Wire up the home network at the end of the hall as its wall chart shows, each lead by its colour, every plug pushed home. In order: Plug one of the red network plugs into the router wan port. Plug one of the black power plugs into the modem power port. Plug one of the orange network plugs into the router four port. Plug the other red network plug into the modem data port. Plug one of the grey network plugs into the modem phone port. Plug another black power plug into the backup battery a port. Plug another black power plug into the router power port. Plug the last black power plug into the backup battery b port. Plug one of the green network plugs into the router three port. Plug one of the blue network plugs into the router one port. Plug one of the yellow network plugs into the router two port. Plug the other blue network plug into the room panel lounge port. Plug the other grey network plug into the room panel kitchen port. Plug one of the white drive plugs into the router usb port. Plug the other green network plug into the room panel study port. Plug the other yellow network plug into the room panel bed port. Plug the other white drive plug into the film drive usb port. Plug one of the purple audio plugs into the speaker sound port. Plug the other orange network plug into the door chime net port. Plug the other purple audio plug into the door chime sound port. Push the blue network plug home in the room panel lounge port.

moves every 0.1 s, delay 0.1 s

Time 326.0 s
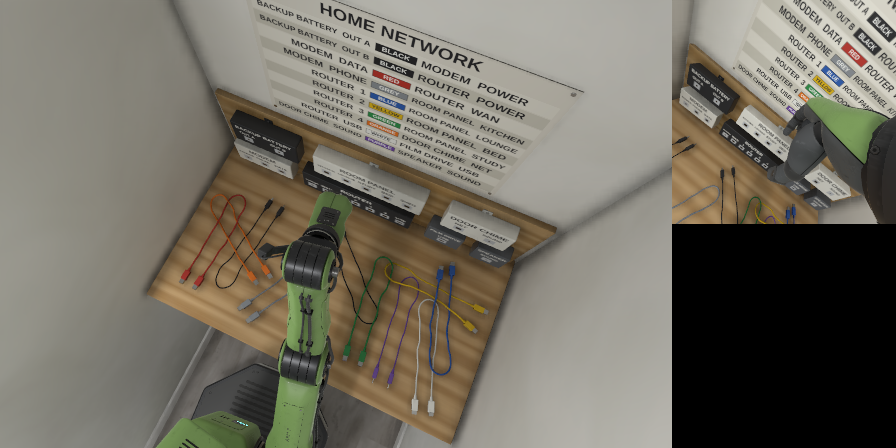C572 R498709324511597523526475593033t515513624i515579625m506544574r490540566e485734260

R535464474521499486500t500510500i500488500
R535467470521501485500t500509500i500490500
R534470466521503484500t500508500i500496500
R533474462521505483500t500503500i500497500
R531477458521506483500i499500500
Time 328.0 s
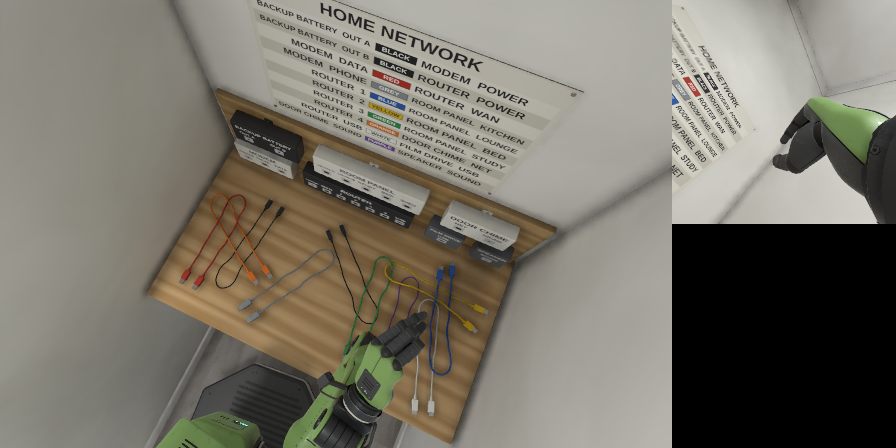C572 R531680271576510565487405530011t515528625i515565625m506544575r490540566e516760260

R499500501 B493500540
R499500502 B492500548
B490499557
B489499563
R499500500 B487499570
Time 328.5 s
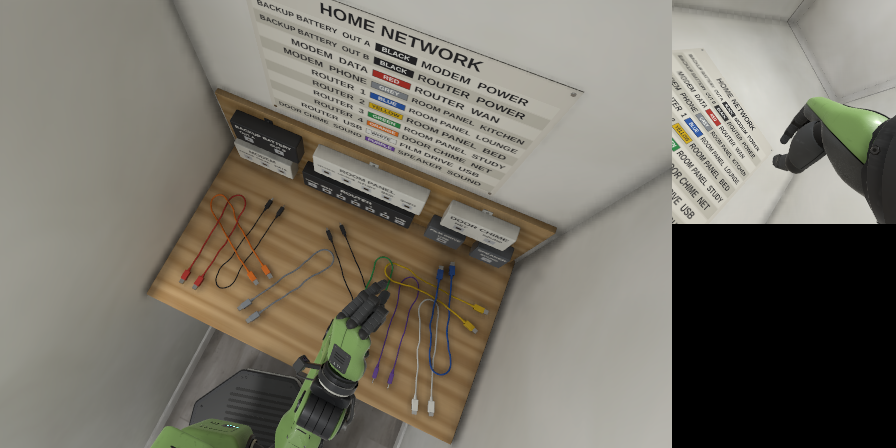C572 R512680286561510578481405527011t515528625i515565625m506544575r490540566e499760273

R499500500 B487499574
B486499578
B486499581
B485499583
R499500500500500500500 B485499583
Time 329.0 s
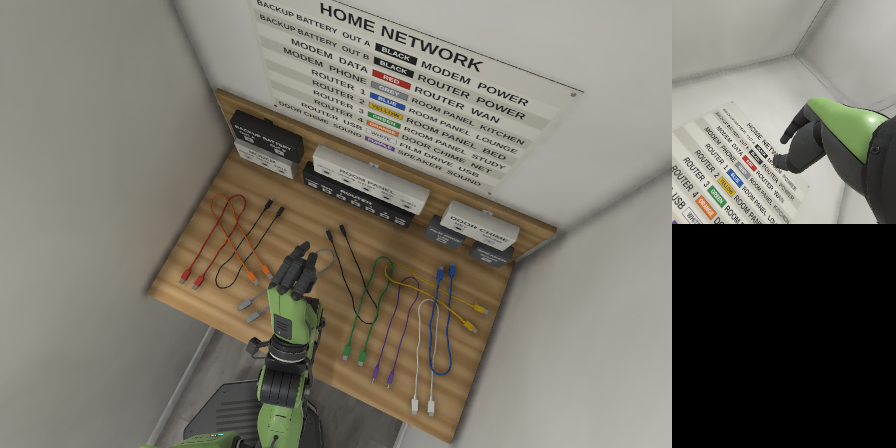C572 R483680300539510591475405521011t515528625i515565625m506544575r490540566e478760283

B486499581
B486499580
B487499577
R500499499 B487499571
B489499564
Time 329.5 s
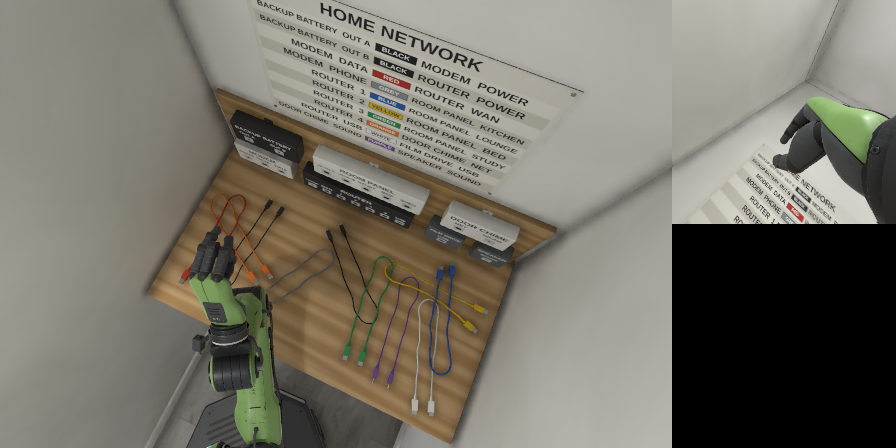C572 R448680305511510599470406513011t515528625i515565625m506544575r490540566e447760288

B490499558
B491499551
R500500500 B492499543
B494499533
R501500500 B496500523
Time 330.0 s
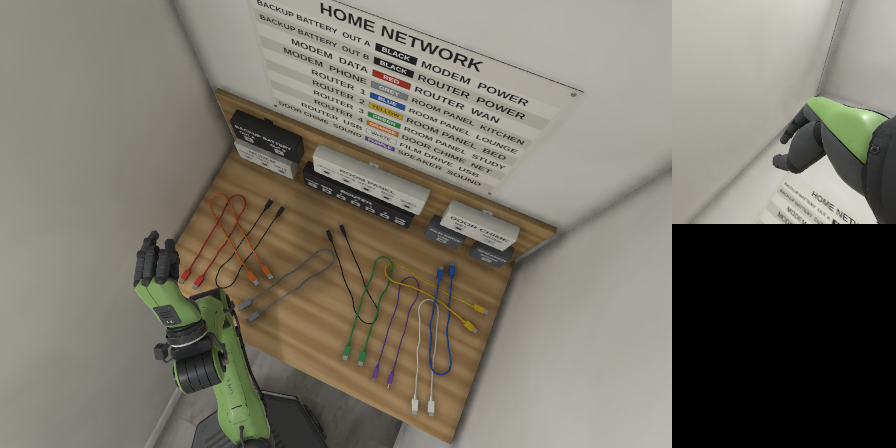C572 R425680303492510599468406507011t515528625i515565625m506544575r490540566e426760285

B498500513
R501500500
hold
hold
hold
R510496504502502503500
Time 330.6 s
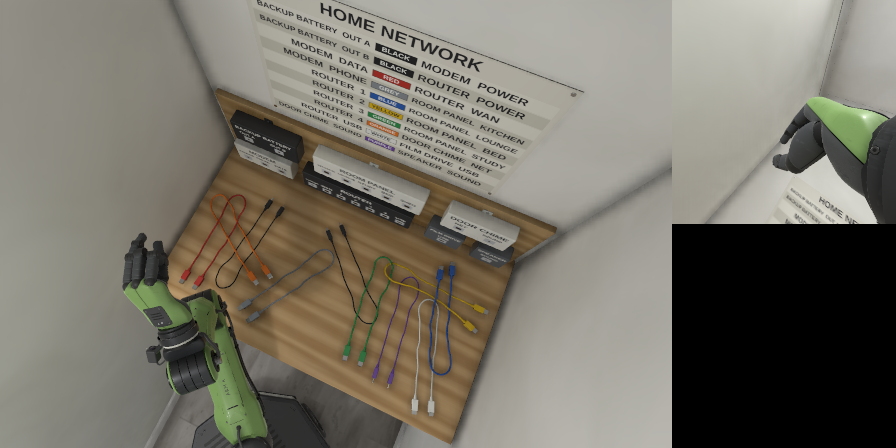C572 R421680302489510599468405506011t515528625i515565625m506544575r490540566e422760284

R522492510505505507500
R536489515508507511500
R546487517510509513500
R553486517513510513500
R557487515516511512500
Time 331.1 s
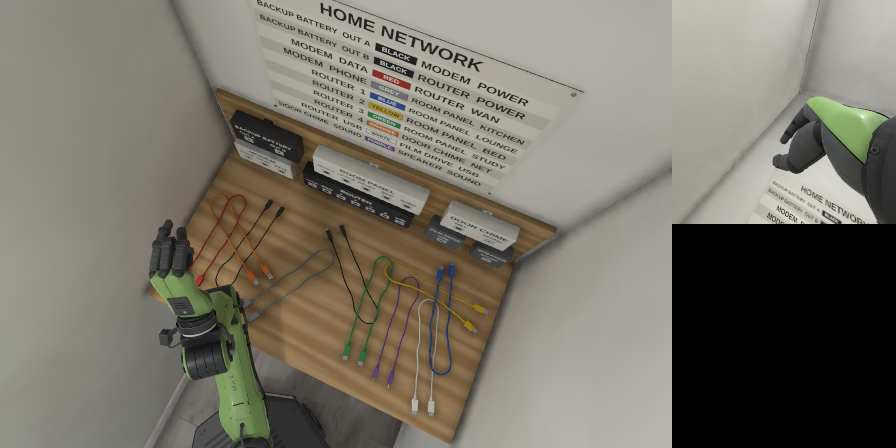C572 R435675308497499600482402498011t515528625i515565625m506544575r490540566e432764289

R559489513519512510500
R560492511522512506500
R555497510525512499500
R547500508525510491500
R529502505519505487500
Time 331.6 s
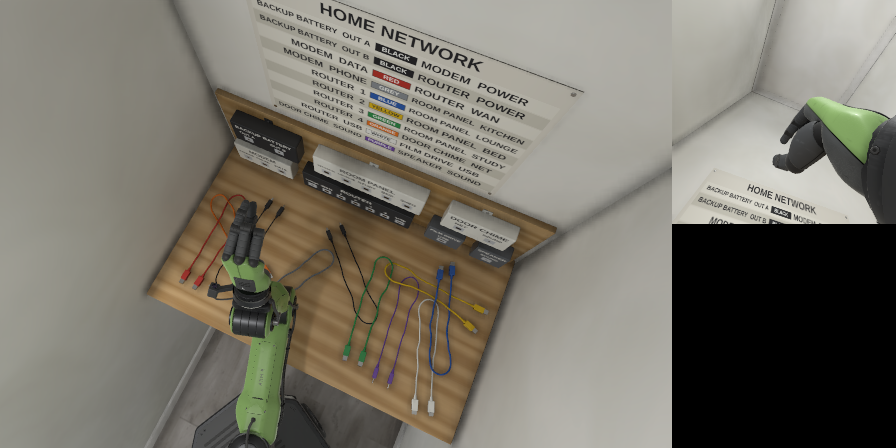C572 R466669315519464591491407465011t515528625i515565625m506544575r490540566e466780292

R511503503513502486500
R499506503509500486500
R495508505507499485500
R494512506505498484500
R490515507503497482500
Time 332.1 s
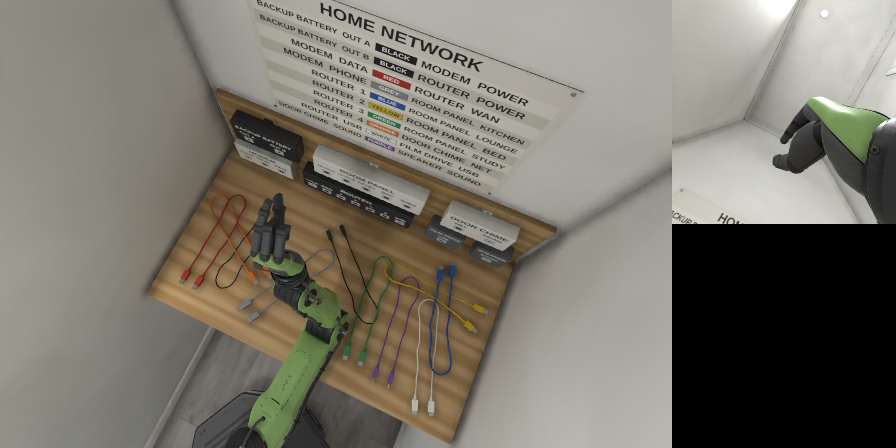C572 R472671317508438578466424444011t515528625i515565625m506544575r490540566e498788279

R486517508501496481500
R484520510499496480500
R483523512497495479500
R482526512496494479500
R481529513494494478500
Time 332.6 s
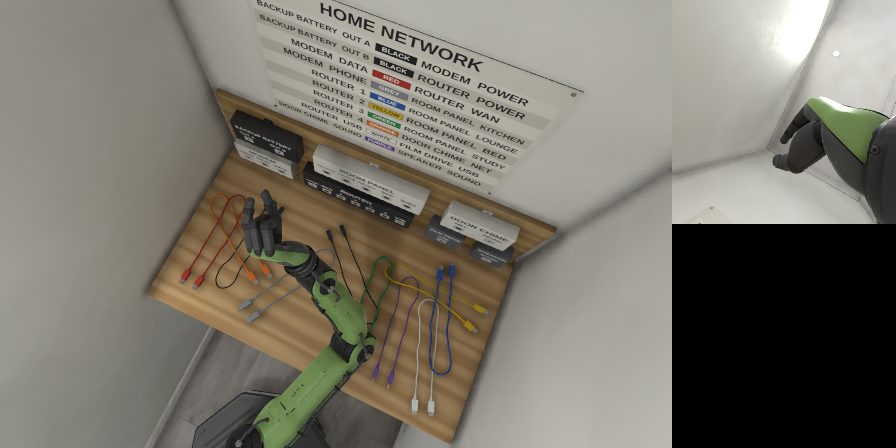C572 R463682323480441578446440441011t515528625i515565625m506544575r490540566e512783266

R479532513492493477500
R479535512490493477500
R480539512488493476500
R481542512486492476500
R481544511484492475500
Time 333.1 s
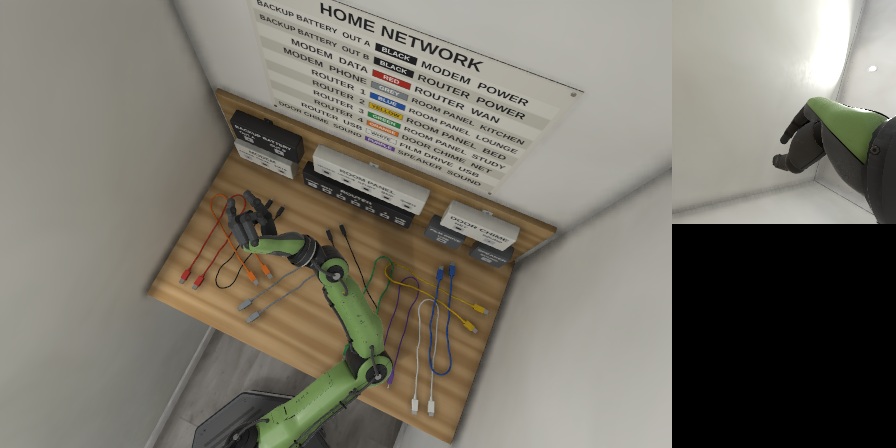C572 R452699329453465581433455441011t515528625i515565625m506544575r490540566e517773257

R482548510482492474500
R483550508481492474500
R486550506480493474500
R487550504478494474500
R489549502477494474500
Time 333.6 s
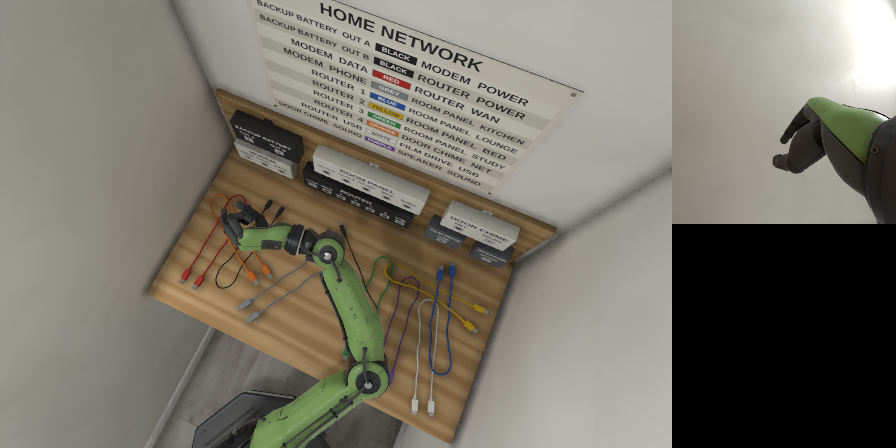C572 R443727334437517576424470443011t515528625i515565625m506544575r490540566e514755253

R490548500477494475500
R492546498477495476500
R493545497477496476500
R494543495477496476500
R494542494477496476500
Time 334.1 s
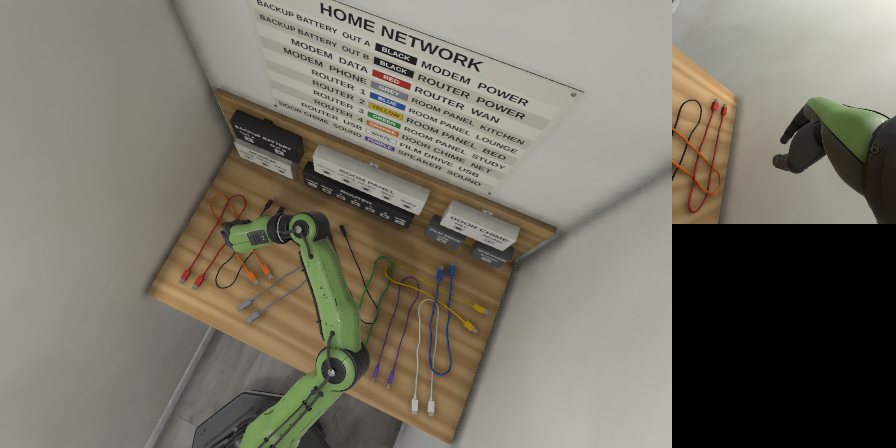C572 R439755332451571551419483445011t515528625i515565625m506544575r490540566e500740258

R495540493477496476500
R495539491476497476500
R495537490476497475500
R494536490477497475500
R494536490478497476500
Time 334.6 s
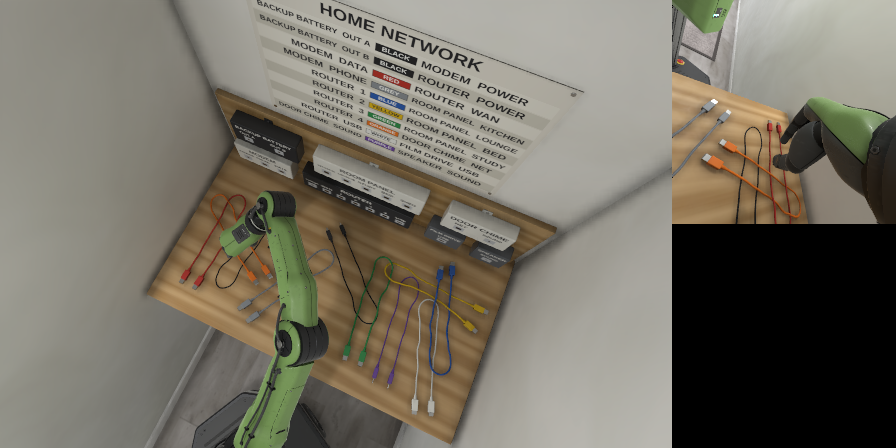C572 R438779326492599507418497443011t515528625i515565625m506544575r490540566e473736272

R494536490479498478500
R495535491483498483500
R496533493488498489500
R498527495493499495500
R500520497
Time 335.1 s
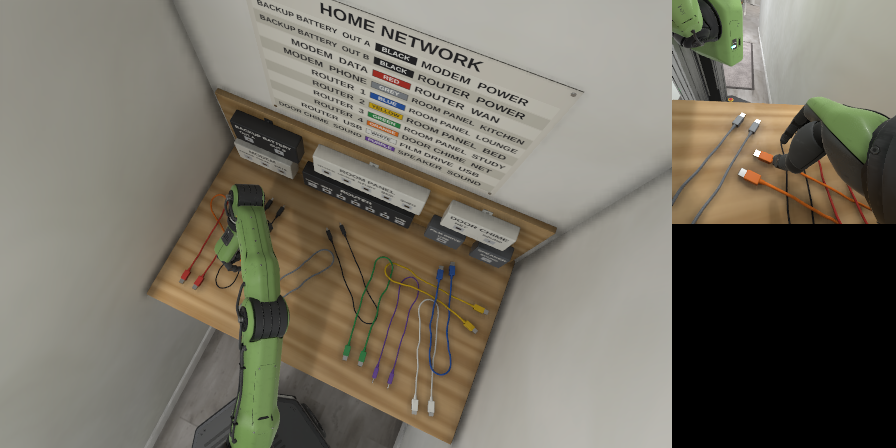C572 R436797320523594476420504440011t515528625i515565625m506544575r490540566e459744281

R500510498499500500500
R500503499
hold
hold
hold
R501514498498502500500
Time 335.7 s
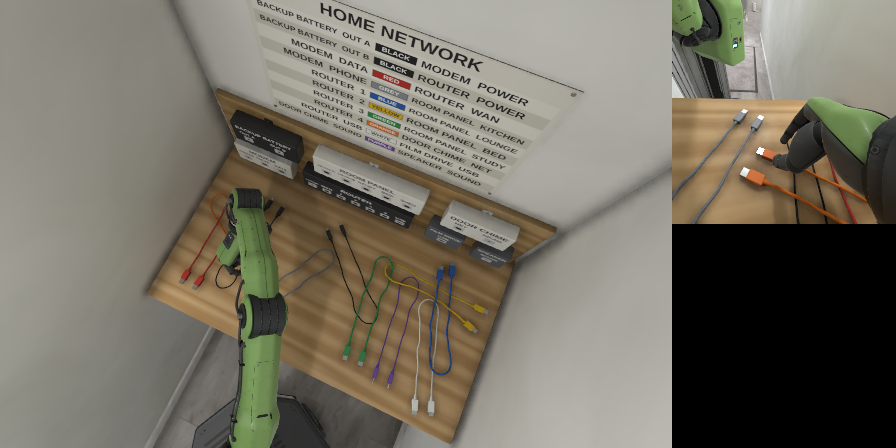C572 R436801320523594474420503440011t515528625i515565625m506544575r490540566e459745282

R502525496496503499500
R502521497
R501507499
hold
hold
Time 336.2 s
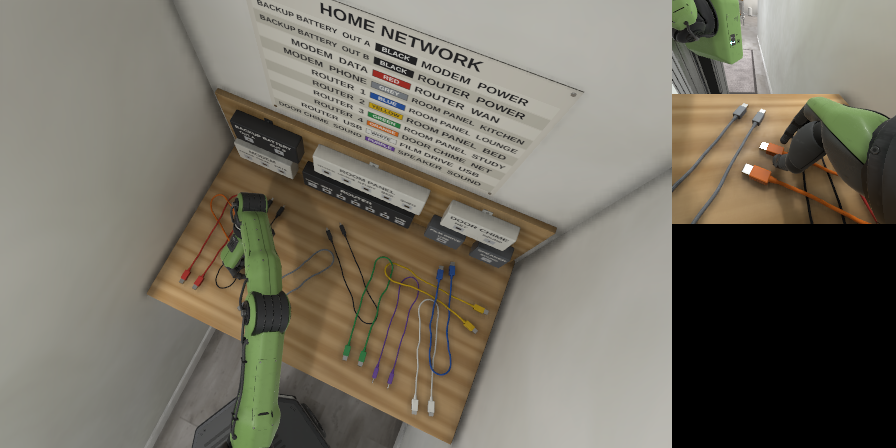C572 R437808318523593470419502442011t515528625i515565625m506544575r490540566e460748283

hold
R500501500
R500502499
hold
R501502499499500500500
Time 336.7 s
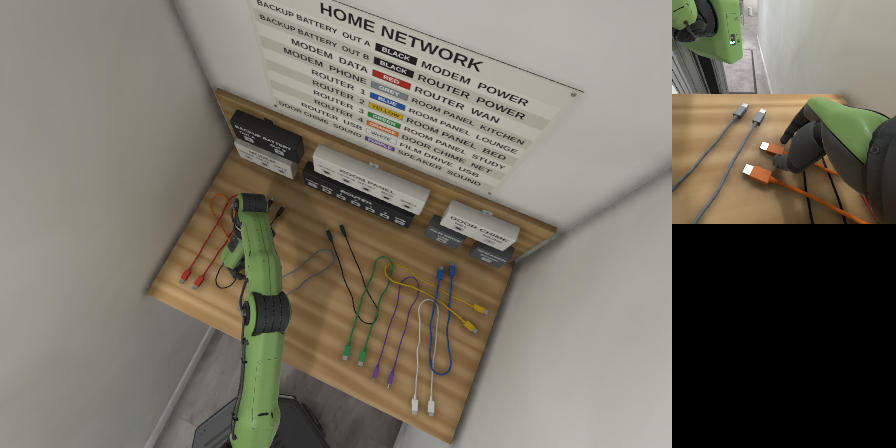C572 R437809318523593470419502442011t515528625i515565625m506544575r490540566e460748283

R501502499
R500503499
R500502500
R500502500
R500502500
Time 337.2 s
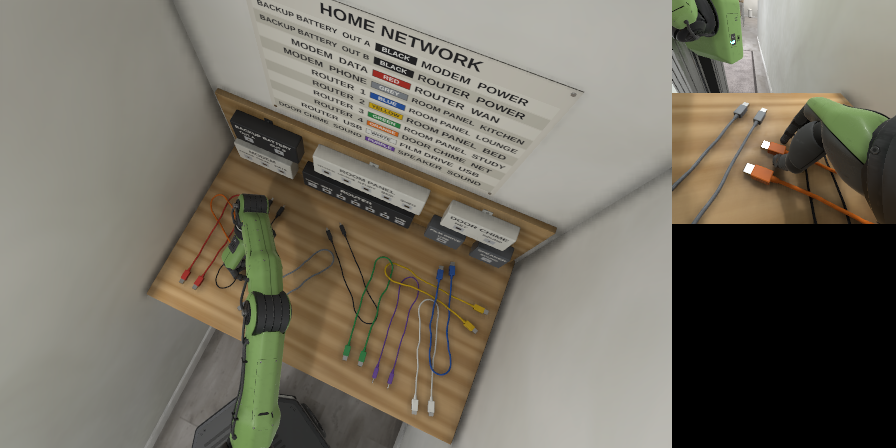C572 R437810318523592469419501442011t515528625i515565625m506544575r490540566e461749284

R500502499
R500502499
R500502500
R500502500
R500502500
R500503500
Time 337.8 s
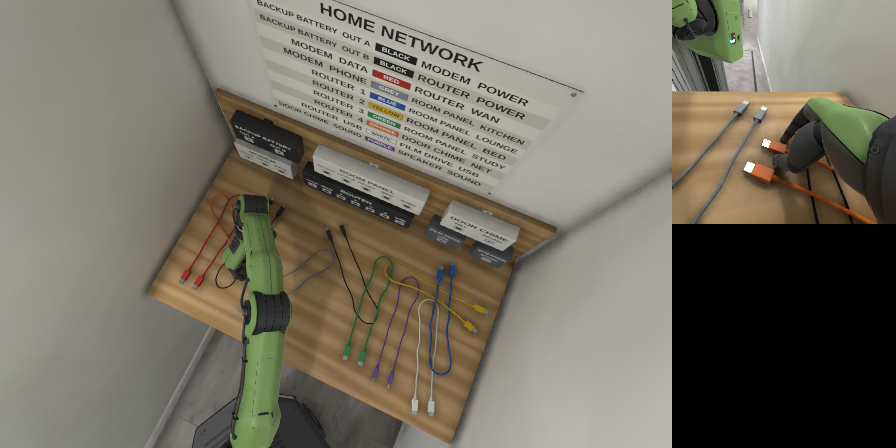C572 R437811318523592470419501442011t515528625i515565625m506544575r490540566e461749284

R500504500
R500500500
hold
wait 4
R500501499499500499500
Rt500505500i500496500
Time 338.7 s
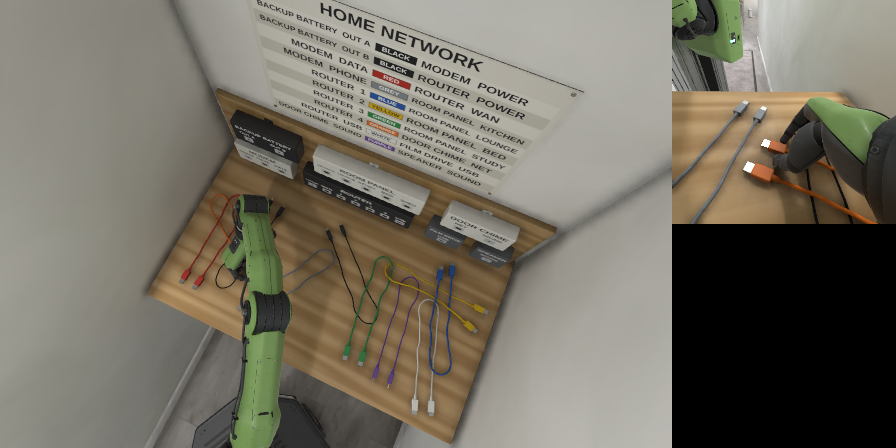C572 R437811318523592469419501442011t515528625i515565625m506544575r490540566e461749284

Rt500506500i500495500
Rt500506500i500495500
Rt500506500i501494500
Rt500506498i501494498
Rt501517494i503484494m500500497r500500498
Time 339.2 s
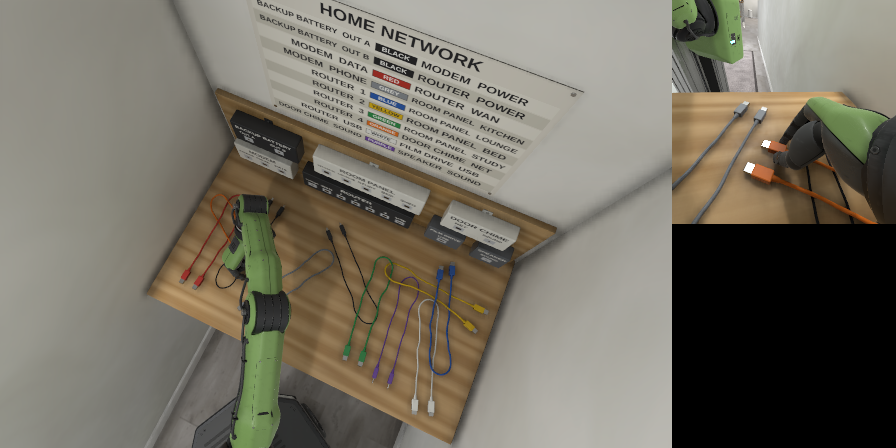C572 R437811318524592469419501442005t515532625i515561626m506544575r490540566e460749284

Rt503528488i505475488r500500497
Rt503530487i505473487m500500497r500500497
Rt503530487i506472487m500500497r500500497
Rt502527489i505475489m500500497r500500497
Rt503529487i506472487m500500497r500500497
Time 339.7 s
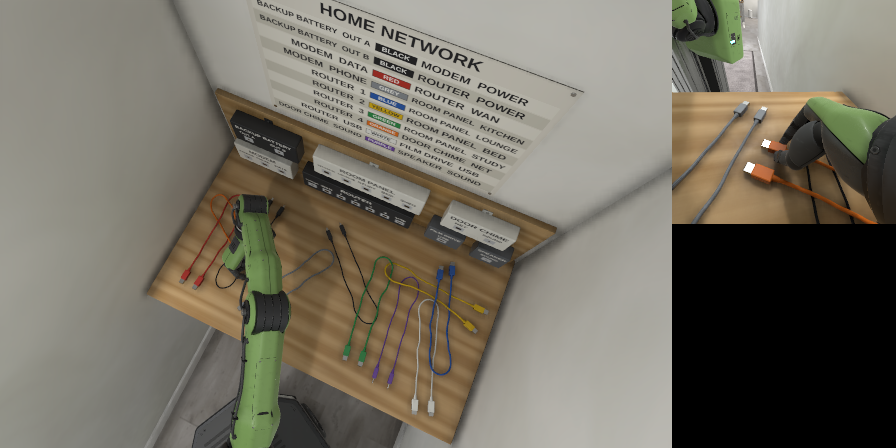C572 R437811318524592469419501442002t516534624i516559625m506544570r490540562e460749284

Rm500500497r500500497
Rm500500497r500501497
Rm500500497
R499496500
R499489501501500500500m500500497r500501498
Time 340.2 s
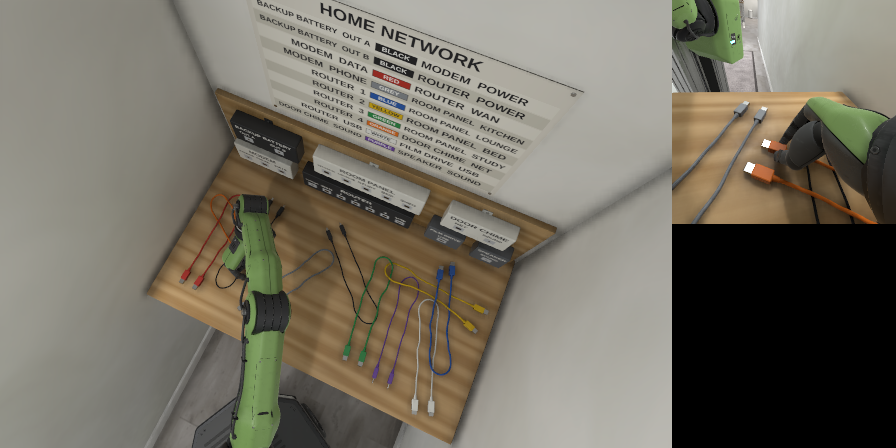C572 R437811318524592469419501442002t516535624i516559625m506544566r490541558e460749284

R498478502503501501500t503525490i505475489
R496470503505503501500t501517494i503483493m500501498
R495473503506510500500t501513496i503486495r500501499
R493482503506520499500i502486495
R491491503504528500500
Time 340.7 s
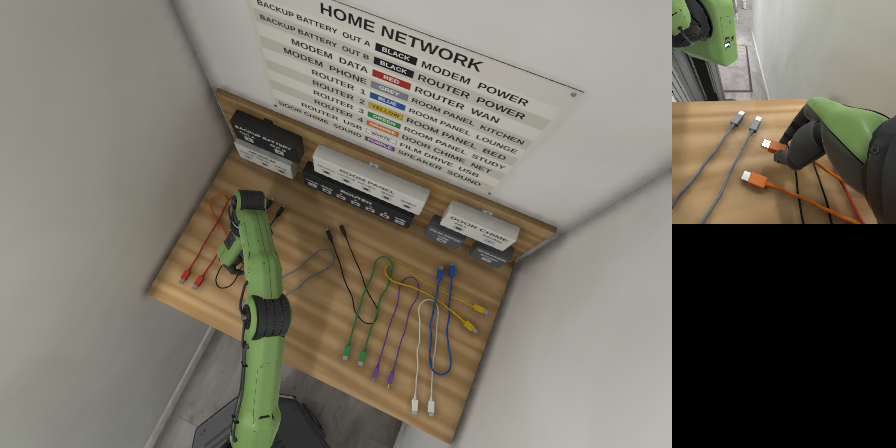C572 R435800319521594473413505451003t515534624i516559626m507545563r490543556e464742279

R489495503501531501500
R487496502499528502500t502517494i503484494
R487496502499524502500t501514495i502486495
R490497502499517502500
hold
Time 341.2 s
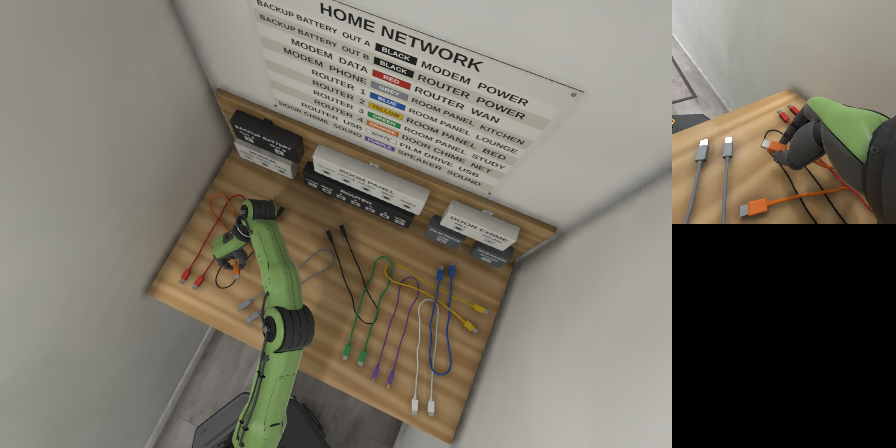C572 R429797320506595468400504494003t515534624i516559625m507545563r490543555e474739274

hold
hold
B501500501
B506500511
B515500525
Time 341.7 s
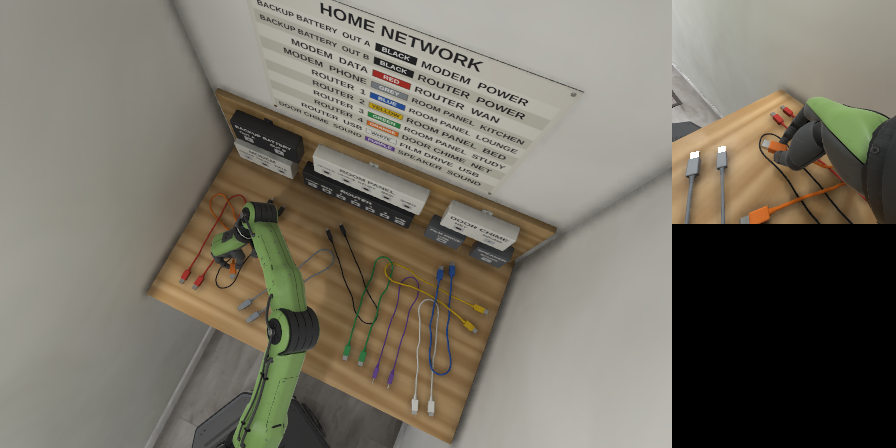C572 R428797321503594467400503501003t515534624i516559625m507545563r490543555e476739274

R497501501 B521501535
B519501531
hold
R503498498
hold
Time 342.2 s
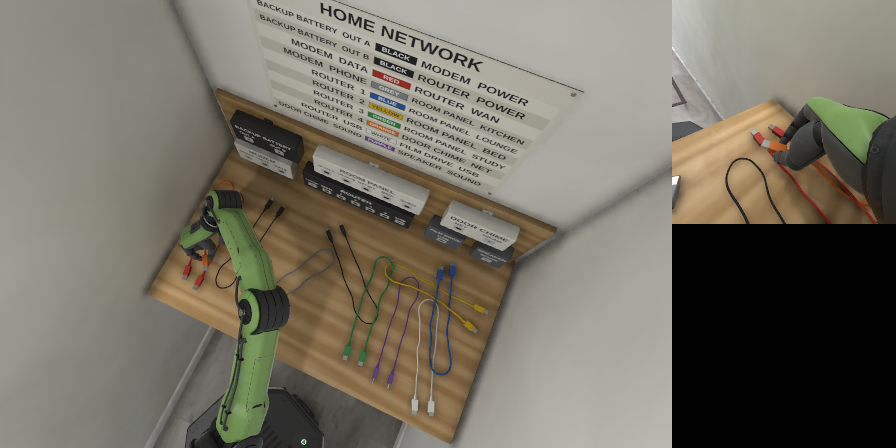C572 R409797326506594468400504492003t515534624i516559625m507545563r490543555e461739283

hold
hold
hold
hold
R497501501499505501500
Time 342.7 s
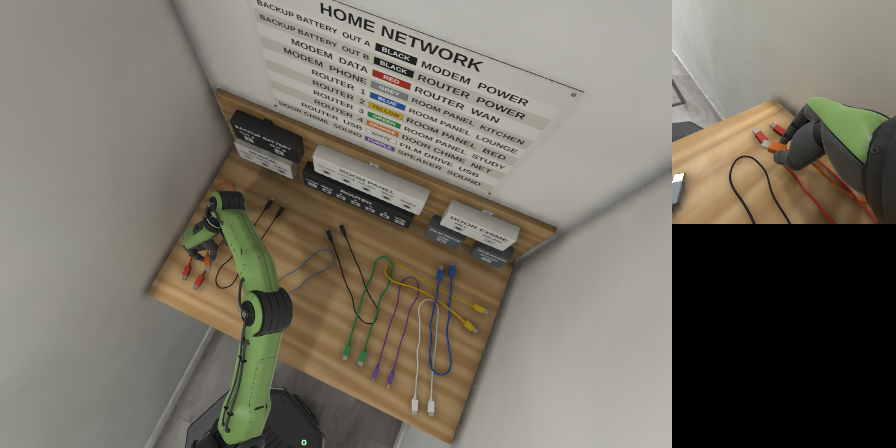C572 R410797326505595468400503493003t515534624i516559625m507545563r490543555e462739283

R494502502498511502500
R491503503497517503500
R488504505496520503500
R488511505495519503500
R489517504495516503500
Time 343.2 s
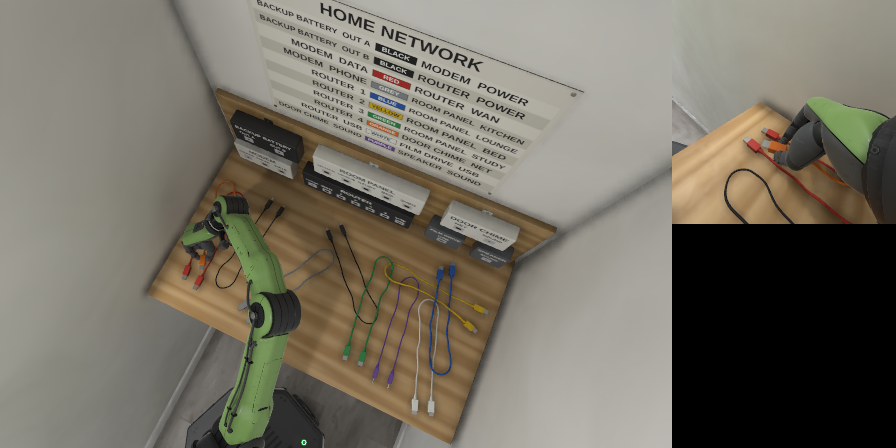C572 R406798327495593464401500514003t515534624i516559625m507545563r490543555e466740282

R494521503497510502500
R498521501
R499518500
R500513500
R500509500
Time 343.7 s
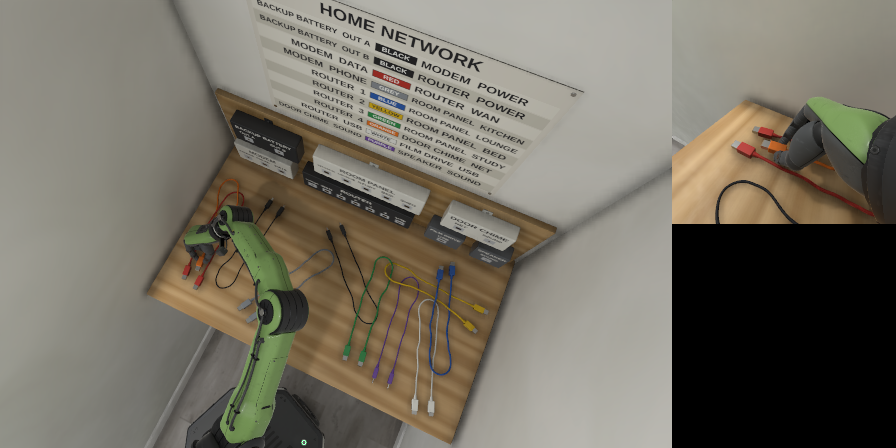C572 R403809328486591461405499530003t515534624i516559625m507545563r490543555e469745284

R500507500
hold
hold
Rt501516495i503485494
Rt501514496i502486495
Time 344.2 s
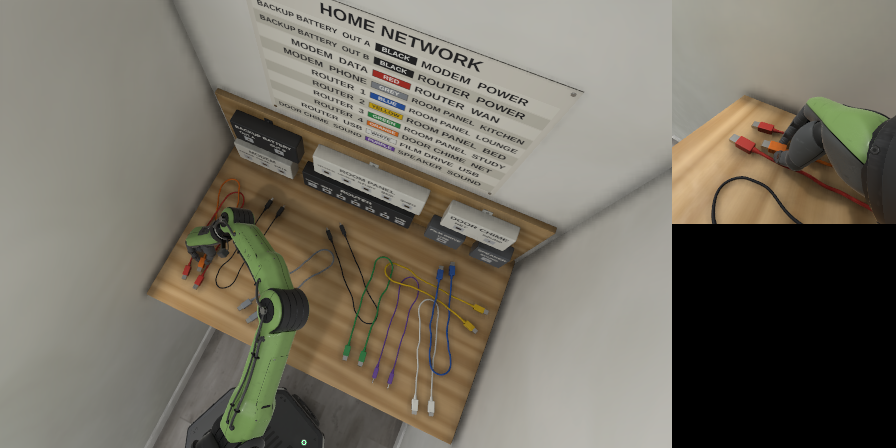C572 R403811328486591461405498530003t515534624i516559625m507545563r490543555e470745284

hold
Rt500509497i501491497m500500502r500499503
Rt500501499i500499499m500499503r500499505
Rt500495500i500505500m500499509r500496507
Rt500494500i500505500m500499506r500498507
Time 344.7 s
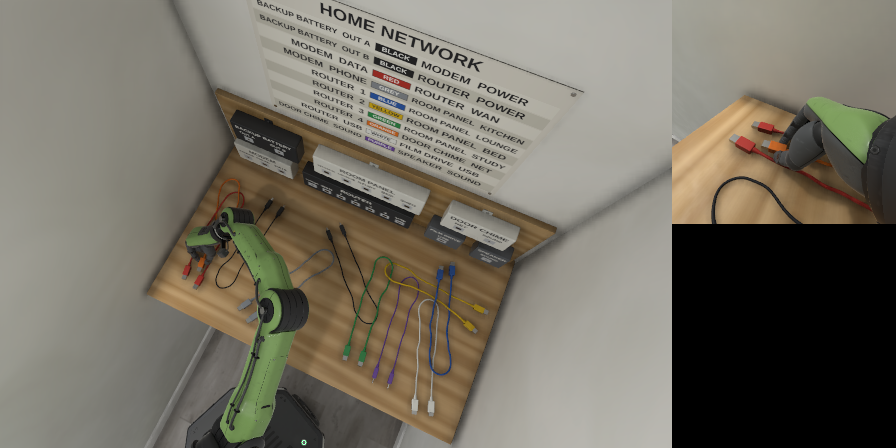C572 R403811328486591461405499530004t515533624i515561625m507544565r490542559e470745284

Ri499505500r500499506
Rt499495501i499502500m500500502r500501503
R500498500
R500494501i500499500m500500502
R500490502t499498500m499500502
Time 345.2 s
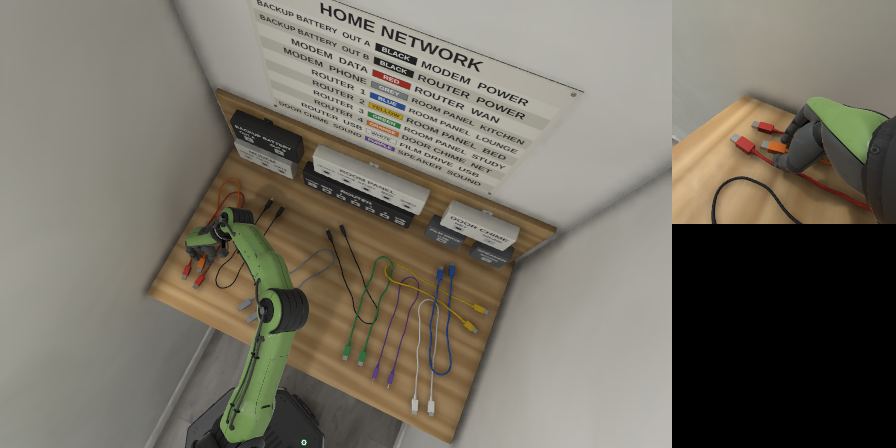C572 R403810328486591461405499530012t515527625i515566625m507544572r490540566e469745284

R501487503t500501500
R501486503
R501487502500501500500m500500501
R500492501
hold
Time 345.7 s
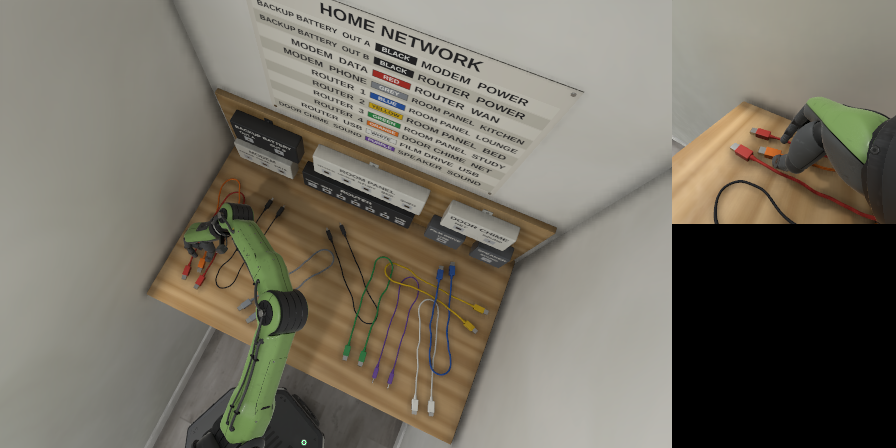C572 R404804329486591461405498531011t515528625i515565625m506543574r490540566e469743283

hold
hold
R500494500
R500488499500501500500
R497486492496503502500
R494488483492504503500
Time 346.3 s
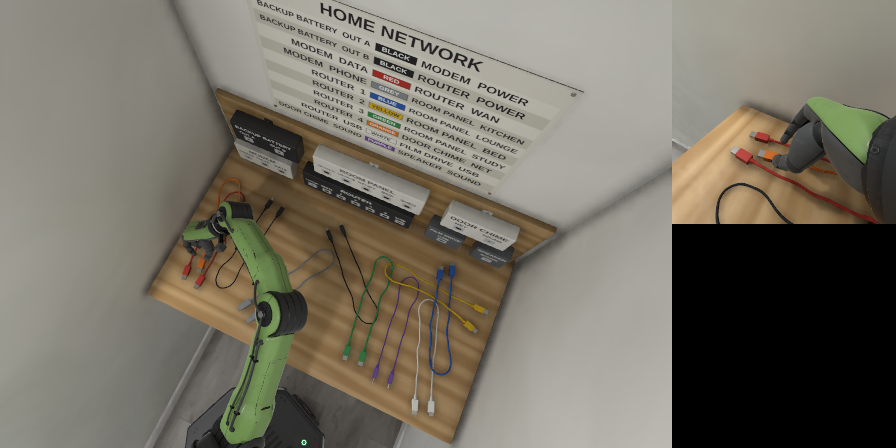C572 R403801329486591461405498531011t515528625i515565625m506543574r490540566e469742282

R492492476489505504500
R491494474489505504500
R494497483492503503500
R498499493497501501500
hold
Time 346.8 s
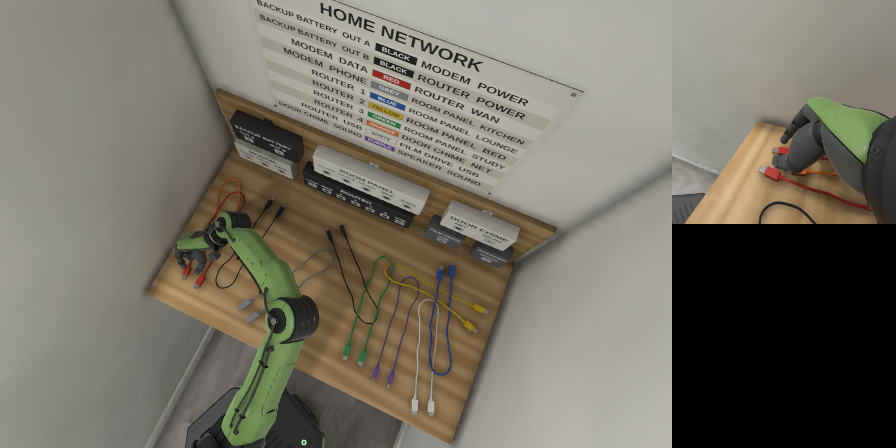C572 R400797319477583449408498539011t515528625i515565625m506543574r490540566e475742280

hold
R500500500 B501500499
B506500489
B514500473
B520499460
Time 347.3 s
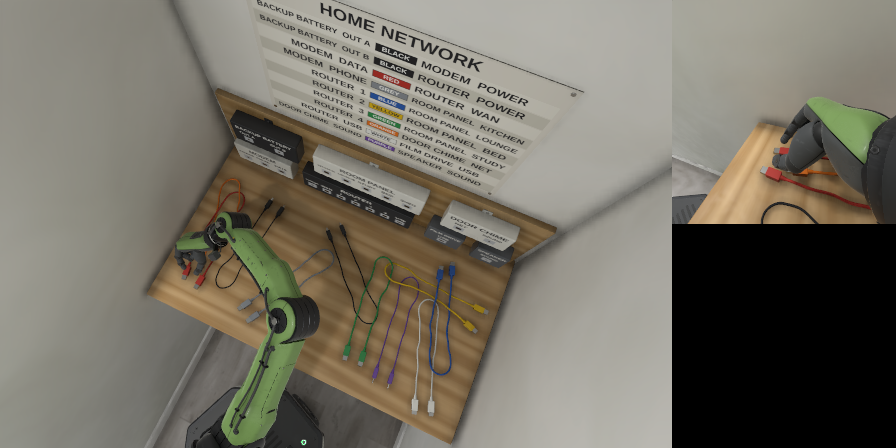C572 R400797320477583449408499540011t515528625i515565625m506543574r490540566e476742280

B518499461
R501500500 B510500476
hold
hold
hold
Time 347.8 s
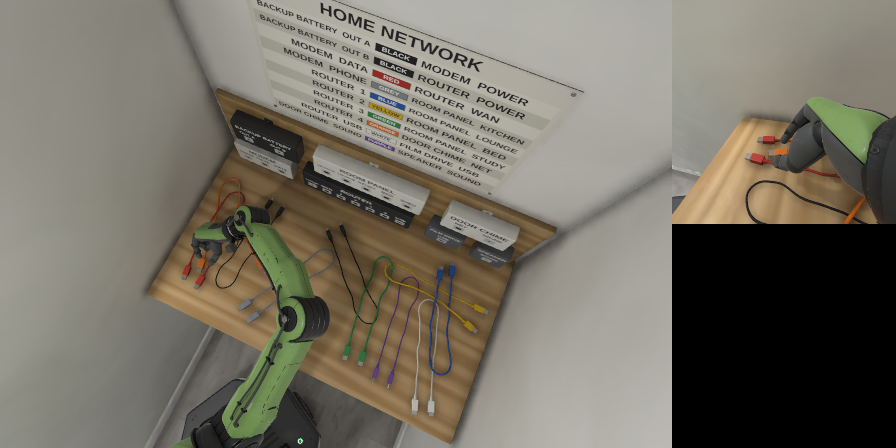C572 R409797326472582451412499547011t515528625i515565625m506543574r490540566e481743279

R499500500
hold
hold
hold
hold
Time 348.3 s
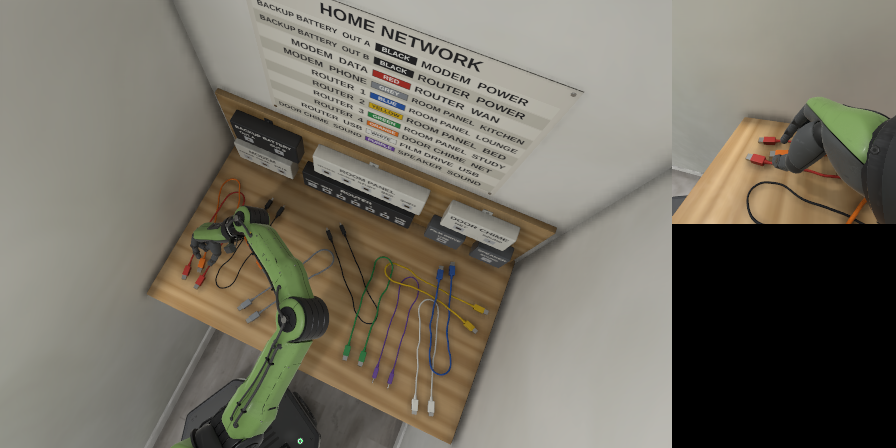C572 R408797326472582451412499547011t515528625i515565625m506543574r490540566e480742280

hold
R496500491496501502500
R492502483492503503500
R492510483493502503500
R493518487496501502500
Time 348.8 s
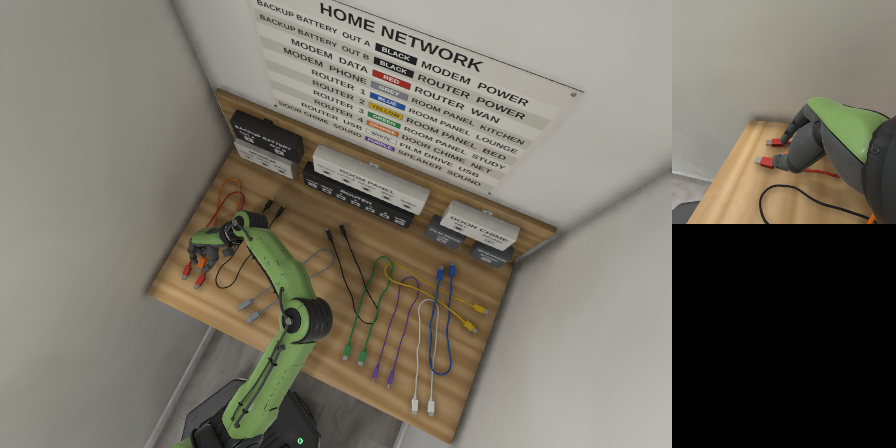C572 R406798320469578445413500549011t515528625i515565625m506543574r490540566e483744279

R495520491497500501500
R497515494
R498508497
hold
hold
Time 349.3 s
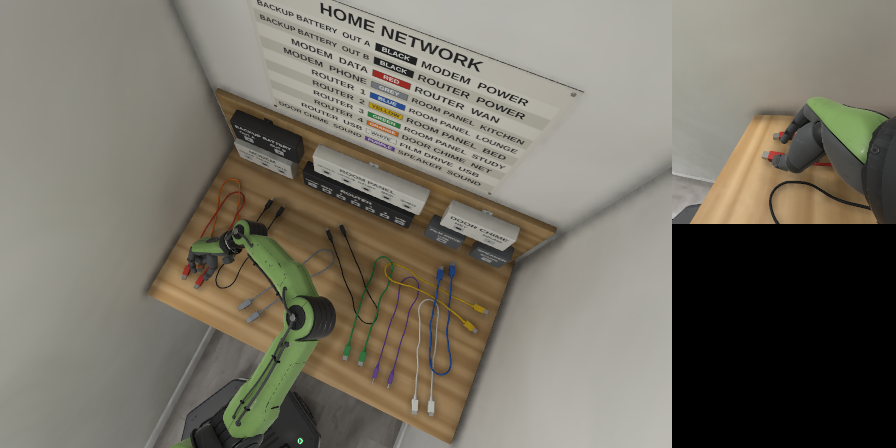C572 R404805317468576443413500549011t515528625i515565625m506543574r490540566e484747280

hold
R500507498500499500500
R499513496
R499514496500499500500
R499510497
R498506498
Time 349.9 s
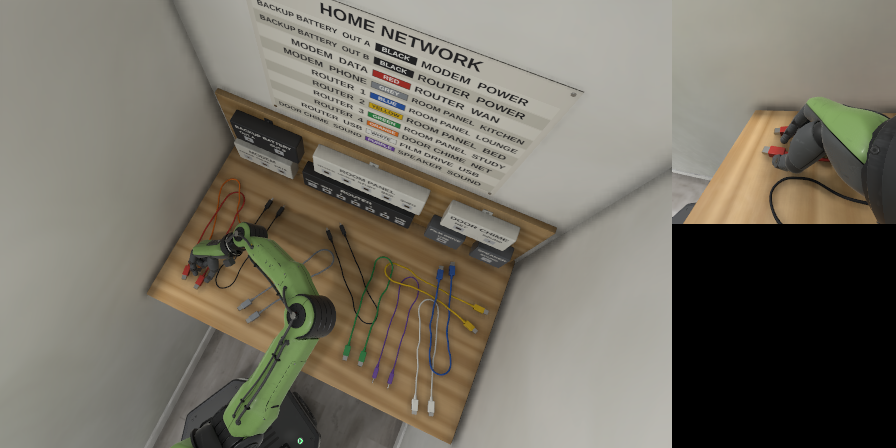C572 R404809316469576443412500548011t515528625i515565625m506543574r490540566e484749281

R498504498
R499503499
hold
hold
Rt500505500i500496500
Rt500506500i500495500
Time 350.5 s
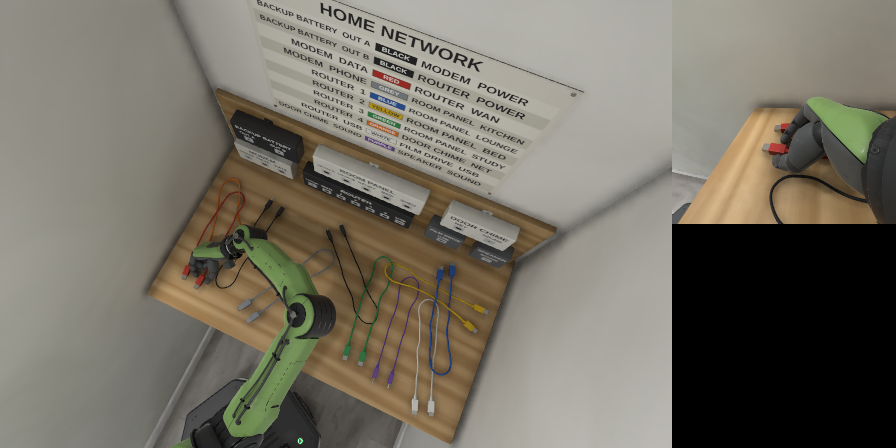C572 R403811316469576443412500548011t515528625i515565625m506543574r490540566e484749282

Rt500506500i501495500
Rt500506500i501495500
Rt500506498i501494498
Rt501517494i502484494m500500497r500501498
Rt503526488i505474488r500500497
